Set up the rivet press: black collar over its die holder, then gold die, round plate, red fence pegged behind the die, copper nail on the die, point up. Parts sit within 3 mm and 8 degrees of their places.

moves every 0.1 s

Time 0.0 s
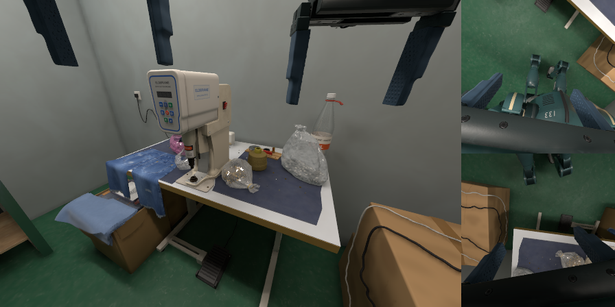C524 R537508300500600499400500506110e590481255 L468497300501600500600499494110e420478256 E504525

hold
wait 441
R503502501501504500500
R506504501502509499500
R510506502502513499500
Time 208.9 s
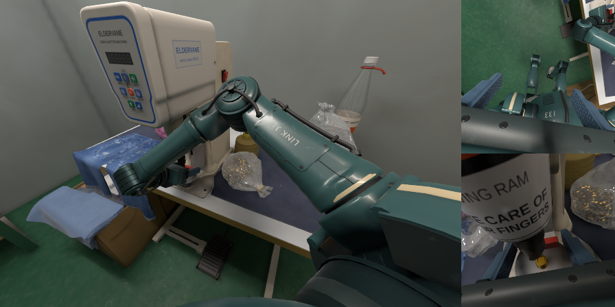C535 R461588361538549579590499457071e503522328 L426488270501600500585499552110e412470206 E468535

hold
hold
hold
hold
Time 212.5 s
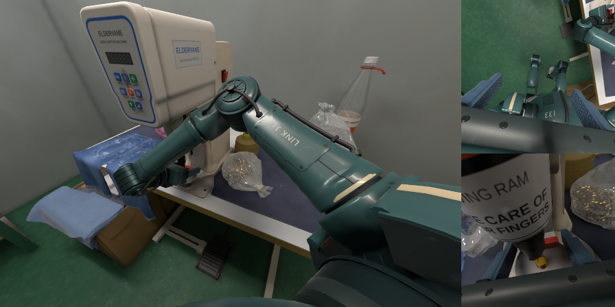C535 R461588361538549579590499457071e503522328 L426488270501600500585499552110e412470206 E468535

hold
hold
hold
hold
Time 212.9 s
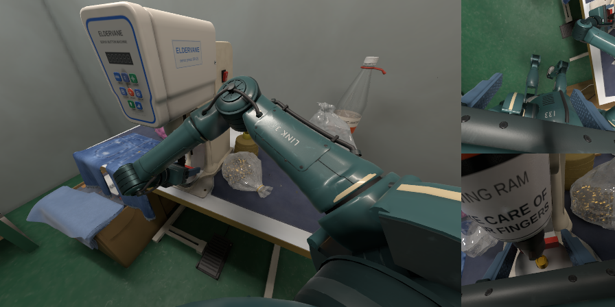C535 R461588361538549579590499457071e503522328 L426488270501600500585499552110e412470206 E468535

hold
R495499490
R490497479
R487496471
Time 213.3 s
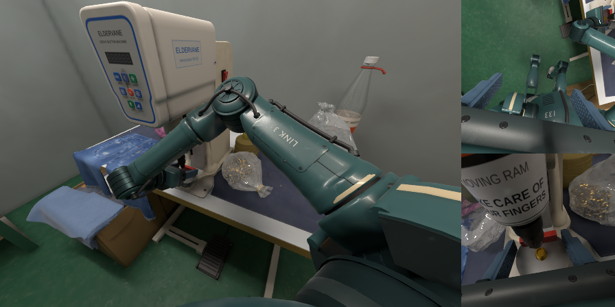C535 R462591355537549579591499458071e504525325 L430492268501600500585499553110e416473203 E468535

R489495469499499500500
R498491473499495500500
R510486479500491501500
R522481483500487501500e523472505
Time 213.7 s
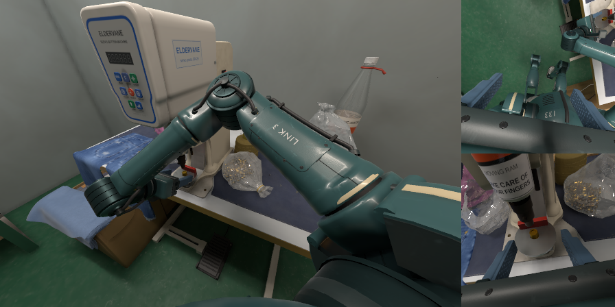C535 R459584345531549581593500464071e500518325 L426488270501600500585499552110e412470206 E468535

R530477484500484500493
R538474486500483499500
R542472491501485500476
R546471500501490500500
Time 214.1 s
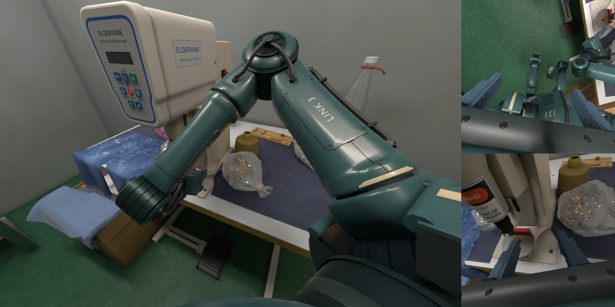C535 R474573340511549587599500487056e518504328 L426488270501600500585499552110e412470206 E468535

R547473510501495499479
R547476519501499499500e563483501
R547480525501502499493e564489498
R546486531502505499500e561498498
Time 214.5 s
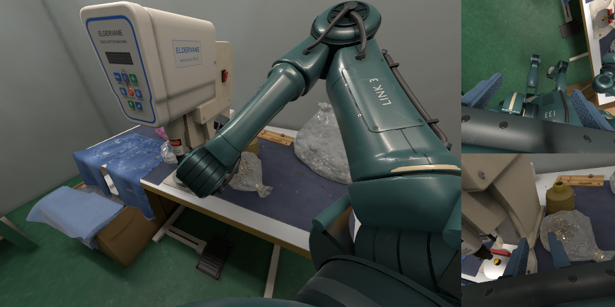C535 R494563346508548587600499491032e545497329 L426488270501600500585499552110e412470206 E468535

R544492536503507499500e556506498
R543495540503508499500e551511496
R542497541502508499500e550520497
R541497541502508499500e550533499
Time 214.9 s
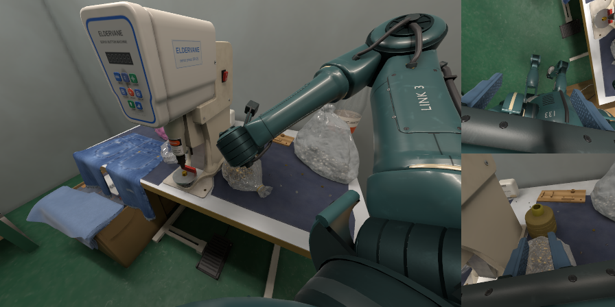C535 R510561360516545588598499482032e568502327 L426488270501600500585499552110e412470206 E468535

R542498541503509499500e548542499
R542498541503509499500e541545496
R542498540503509499500e535541493
R542498540503509499500e528532491
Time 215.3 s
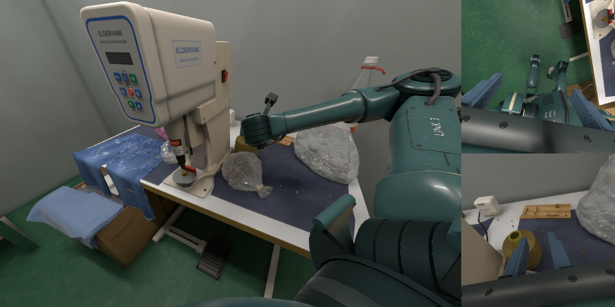C535 R530560379529542586595499469032e587520326 L426488270501600500585499552110e412470206 E468535

R541500540503509499500e522525491
R539505539503508499500e514518493
R536511537502508499500e507513497
R532517534502508499500e500512502
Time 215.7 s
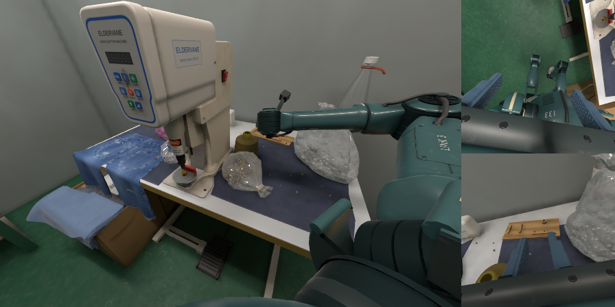C535 R547562396540539583590499457032e593528323 L426488270501600500585499552110e412470206 E468535

R528524532502508499500e496510505
R524529529502508500500
R520532525502507500500
R518534524502507500500
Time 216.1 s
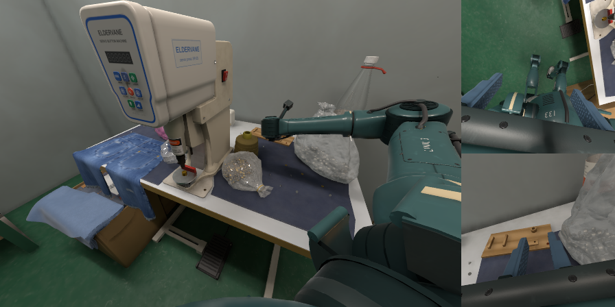C535 R559573408551537578584499446032e590532325 L426488270501600500585499552110e412470206 E468535

R517535524502507500500
R516535524501507500500
R516534523501506500500
R512528518501505500500
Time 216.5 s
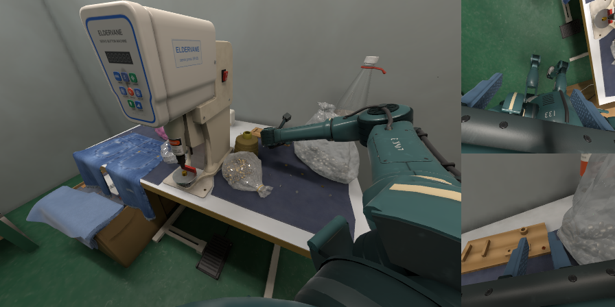C535 R567588419559535573578499437032e582536331 L426488270501600500585499552110e412470206 E468535

R509521513501504500500
R503511507
hold
hold
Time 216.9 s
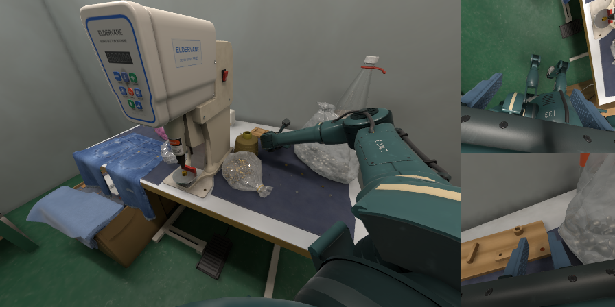C535 R570593422562534571575500434032e578538334 L426488270501600500585499552110e412470206 E468535

hold
hold
hold
hold
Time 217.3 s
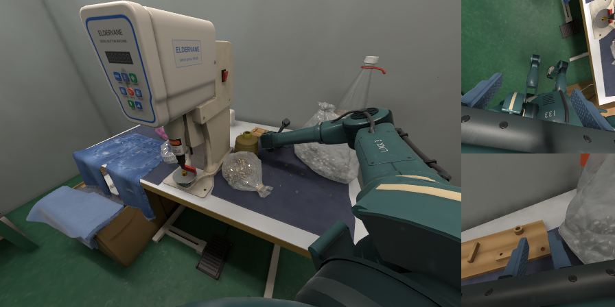C535 R569593422562534571575500434032e578538334 L426488270501600500585499552110e412470206 E468535

hold
hold
hold
hold
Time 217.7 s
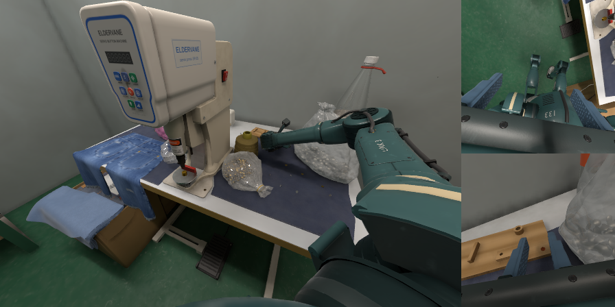C535 R569593422562534571576500434032e578538334 L426488270501600500585499552110e412470206 E468535

hold
hold
hold
hold
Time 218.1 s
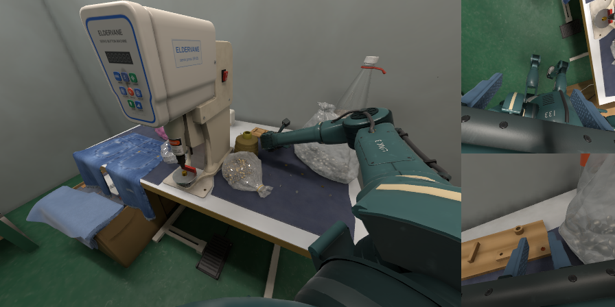C535 R569593422562534571576500434032e578538334 L426488270501600500585499552110e412470206 E468535

hold
hold
hold
hold
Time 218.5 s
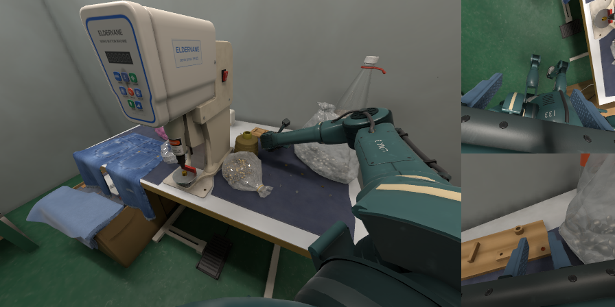C535 R569593422562534571576500434032e578538334 L426488270501600500585499552110e412470206 E468535

hold
hold
hold
hold
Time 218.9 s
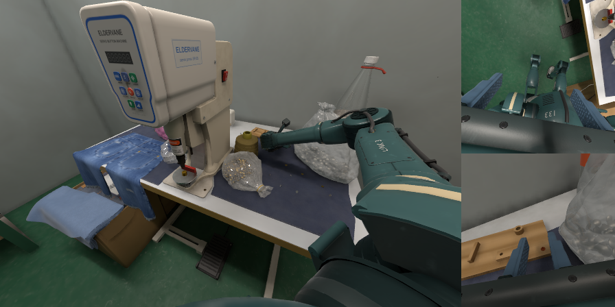C535 R569593422562534571576500434032e578538334 L426488270501600500585499552110e412470206 E468535

hold
hold
hold
hold
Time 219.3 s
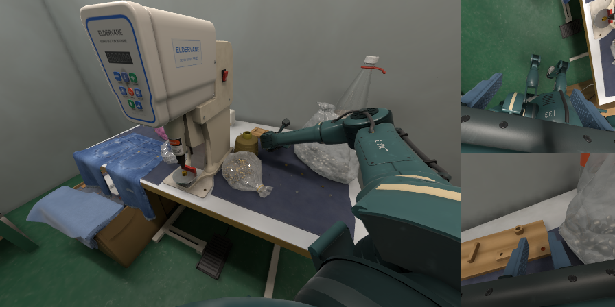C535 R569593422562534571576500434032e578538334 L426488270501600500585499552110e412470206 E468535

hold
hold
hold
hold
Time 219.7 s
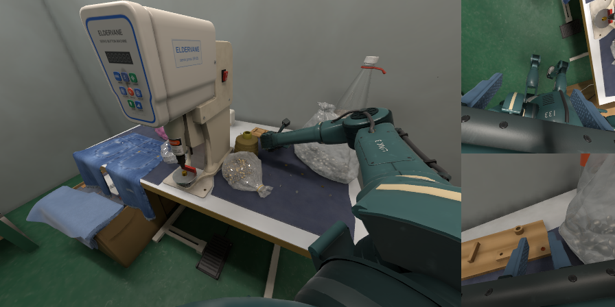C535 R569593422562534571576500434032e578538334 L426488270501600500585499552110e412470206 E468535

hold
hold
hold
hold
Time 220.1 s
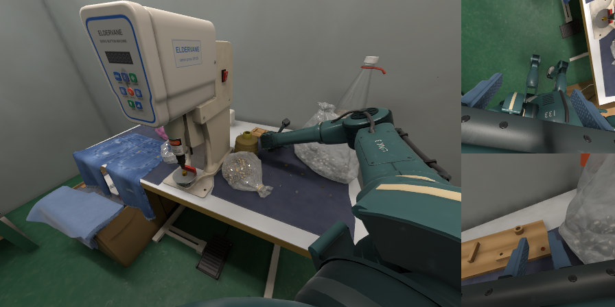C535 R569593422562534571576500434032e578538334 L426488270501600500585499552110e412470206 E468535

hold
hold
hold
hold
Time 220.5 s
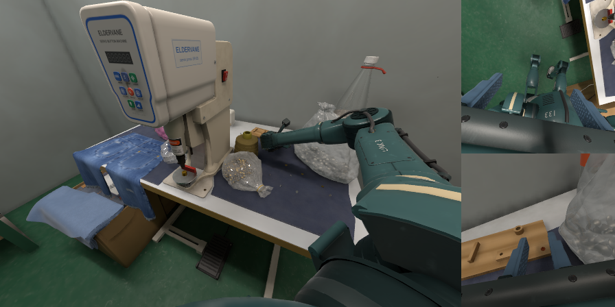C535 R569593422562534571576500434032e578538334 L426488270501600500585499552110e412470206 E468535

hold
hold
hold
hold
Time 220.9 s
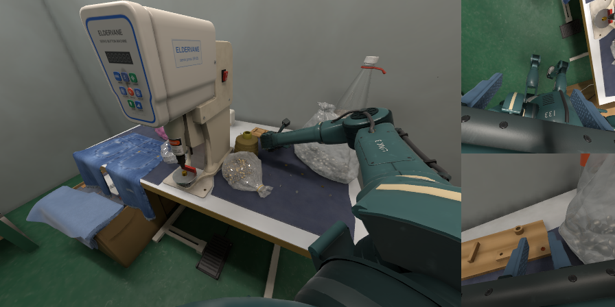C535 R569593422562534571576500434032e578538334 L426488270501600500585499552110e412470206 E468535

hold
hold
hold
hold
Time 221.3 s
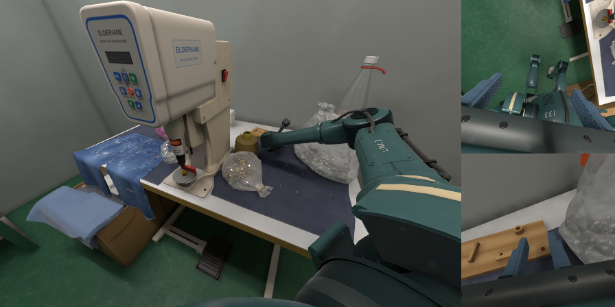C535 R569593422562534571576500434032e578538334 L426488270501600500585499552110e412470206 E468535

hold
hold
hold
hold
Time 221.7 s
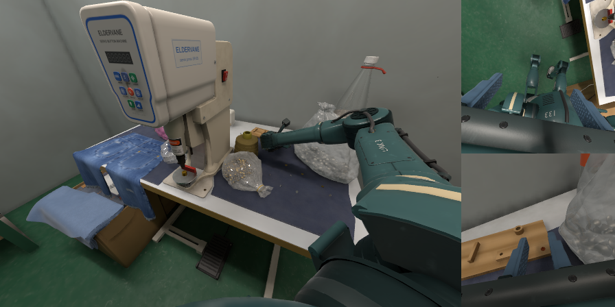C535 R569593422562534571576500434032e578538334 L426488270501600500585499552110e412470206 E468535

hold
hold
hold
hold
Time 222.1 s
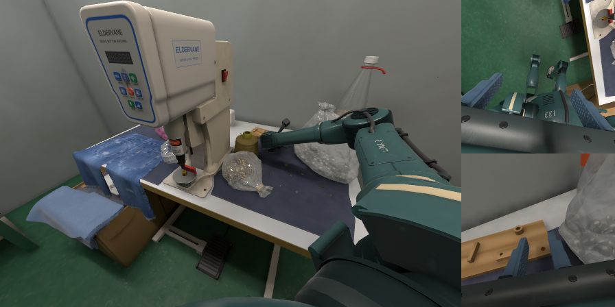C535 R569593422562534571576500434032e578538334 L426488270501600500585499552110e412470206 E468535

hold
hold
R504504503500500500489
R507508505500500500486
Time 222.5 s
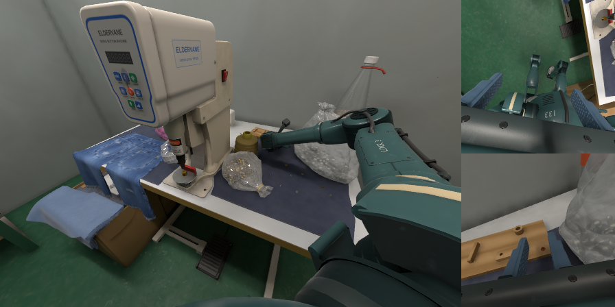C535 R569593422562534571576500434032e578538334 L426488270501600500585499552110e412470206 E468535

R506510504
R503510502
R501508501e496501503
R500507501e496499503
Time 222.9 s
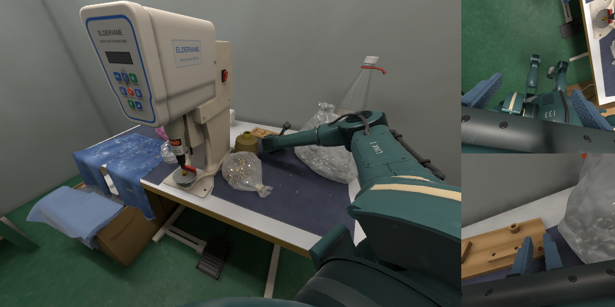C535 R572597424562534571576500434017e577540334 L426488270501600500585499552110e412470206 E468535

hold
hold
hold
hold
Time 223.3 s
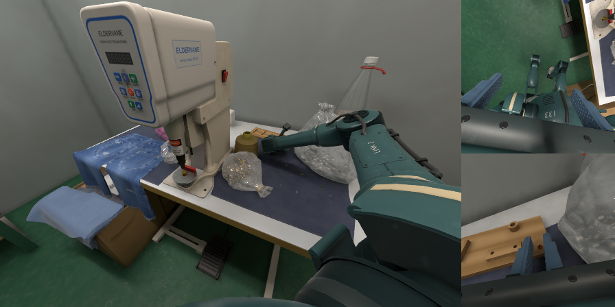C535 R572599424562534571576500434018e576540335 L426488270501600500585499552110e412470206 E468535

hold
hold
hold
hold
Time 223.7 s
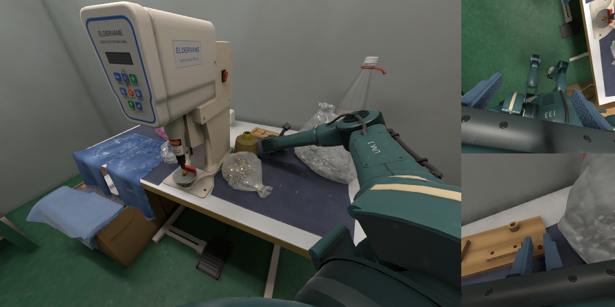C535 R572599424562534571576500434018e576540335 L426488270501600500585499552110e412470206 E468535

hold
hold
hold
hold
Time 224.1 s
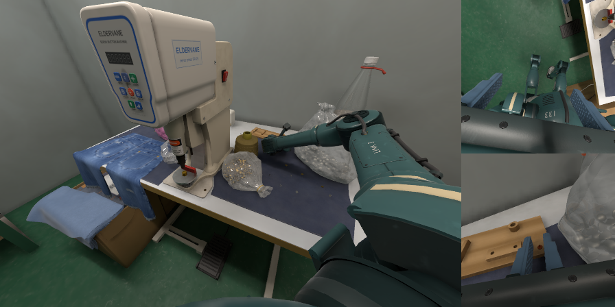C535 R572599424562534571576500434018e576540335 L426488270501600500585499552110e412470206 E468535

hold
hold
hold
hold
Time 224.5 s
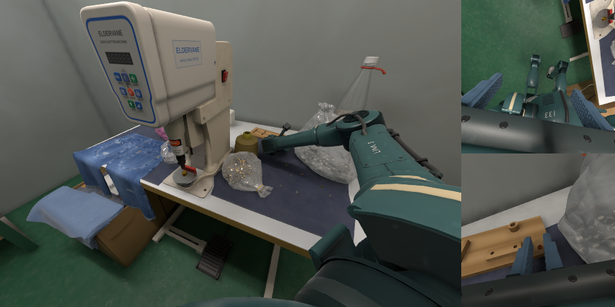C535 R572599424562534571576500434018e576540335 L426488270501600500585499552110e412470206 E468535

hold
hold
hold
hold
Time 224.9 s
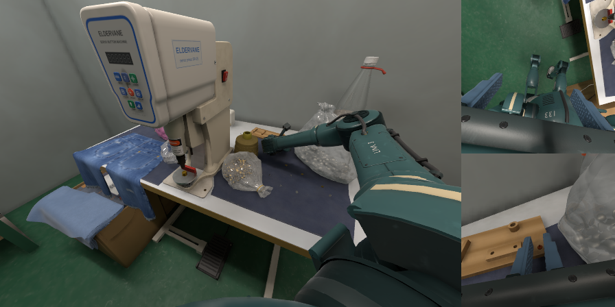C535 R572599424562534571576500434018e576540335 L426488270501600500585499552110e412470206 E468535

R500500500500500500497
R500500500500500500496
R500500500500500500497
hold
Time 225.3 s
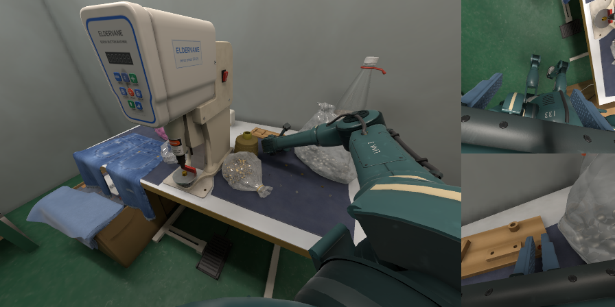C535 R572599424562534571576500434011e576540335 L426488270501600500585499552110e412470206 E468535

R500500500500500500497
hold
R500500500500500500497
R500502500
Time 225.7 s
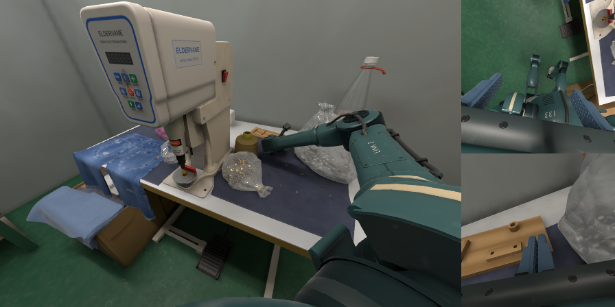C535 R572599424562534571576500434001e576540335 L426488270501600500585499552110e412470206 E468535

R500503500
R500503500
hold
hold
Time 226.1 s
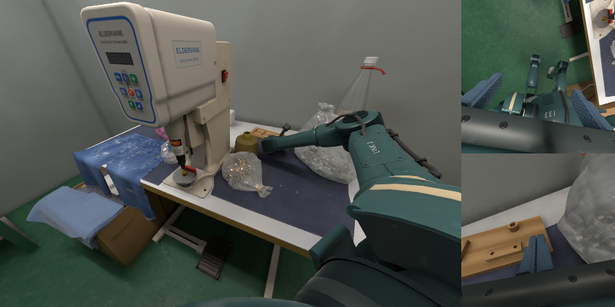C535 R572599424562533571575500434001e576540335 L426488270501600500585499552110e412470206 E468535

hold
hold
hold
hold
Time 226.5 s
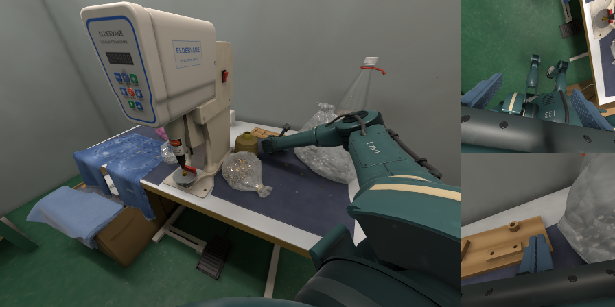C535 R572599424562533571575500434001e576540335 L426488270501600500585499552110e412470206 E468535

hold
hold
R500492500
R499479499
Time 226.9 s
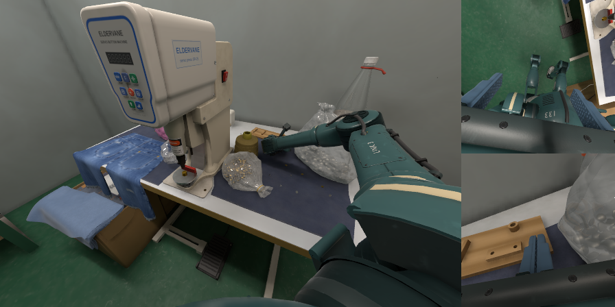C535 R572599424562533571576500434001e576540335 L426488270501600500585499552110e412470206 E468535

R494465493500498500500
R488460484501496500500
R482460476501494500500
R476461470502492499500
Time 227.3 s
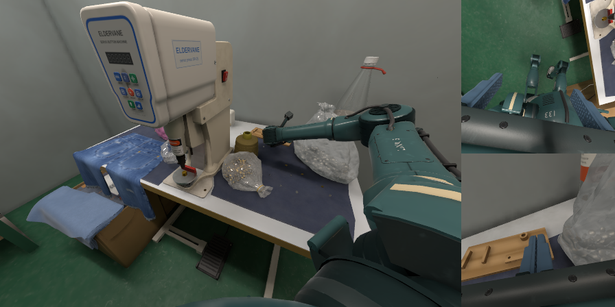C535 R567582418557533575579500439001e585535329 L426488270501600500585499552110e412470206 E468535

R473461467502491499500e520491485
R473462466502491499500
R472467466502491499500
R469471464502491499500
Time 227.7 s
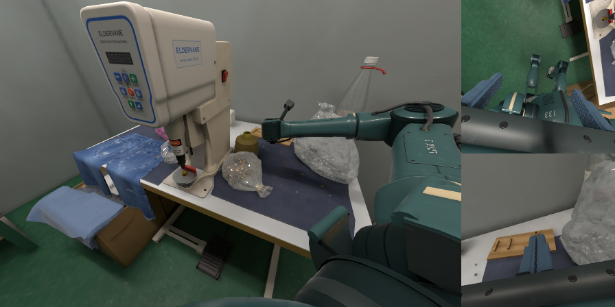C535 R555567403547531583587501451001e593532323 L426488270501600500585499552110e412470206 E468535

R465477462502491499500
R462486461502492499500e495492504
R459493460503492499500e487489510
R458498460502492500500e480490514
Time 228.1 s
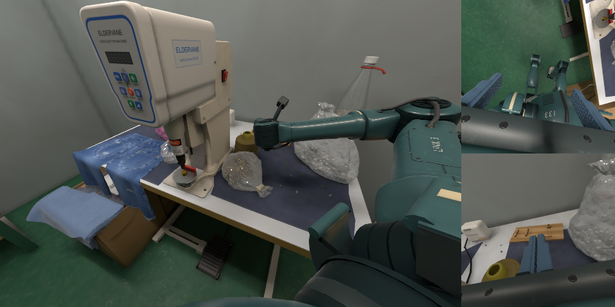C535 R539559387536527589593501463001e592529324 L426488270501600500585499552110e412470206 E468535

R458502460502492500500e473490518
R458503460502492499500e466489520
R457504459502491499500e458486521
R455504459501491500500e441463517
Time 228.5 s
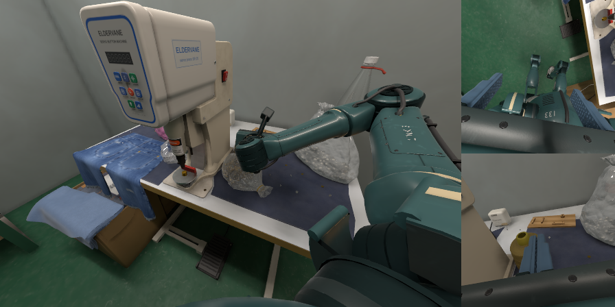C535 R521560369525524594597501474001e578525332 L426488270501600500585499552110e412470206 E468535

R455504459501491500500e423441508
R458502459502492499500e415441497
R459503460502493499500e414456489
R458506462501494499500e417472483
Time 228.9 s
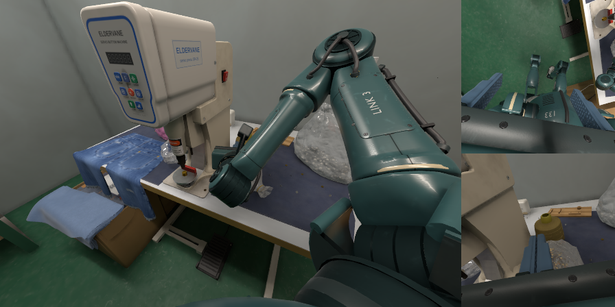C535 R505561354514520597599501485001e543503333 L426488270501600500585499552110e412470206 E468535

R455511466501495500500e421487480
R453517471500496500500e427501479
R454522478501498499500e436512481
R455526485502500499500e442520481
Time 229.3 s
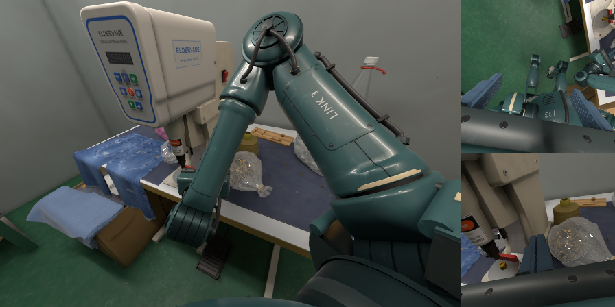C535 R484567340508517598600500492001e511502324 L426488270501600500585499552110e412470206 E468535

R456527495503501500500e450522480
R459527504505500500500
R463526512507499499500
R466525517508499499500
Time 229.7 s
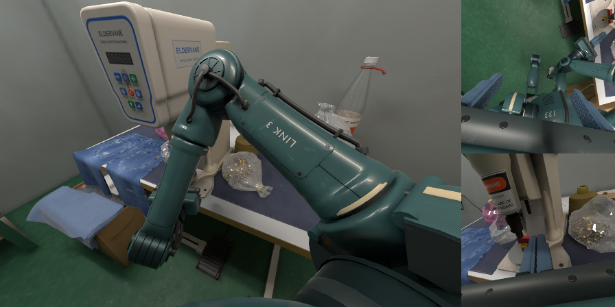C535 R468577340509511599600500491001e493513317 L426488270501600500585499552110e412470206 E468535

R474519516508499499500
R482513513506499500500e490522498
R491507508e497512501
Re501506503
